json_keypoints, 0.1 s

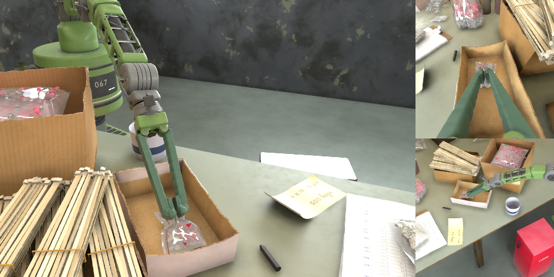R 982 -423 896, 63 -34 -70, -47 -88 0, 1. Camera 1407 -867 1382, -54 71 -46, 79 61 1
{"arm": {"points": [905.9, -383.1, 980.2, 986.8, -414.0, 896.4, 977.0, -432.7, 896.5]}}

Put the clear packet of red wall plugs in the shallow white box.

{"arm": {"points": [905.1, -381.8, 959.3, 994.9, -399.3, 877.2, 970.2, -446.3, 877.4]}}
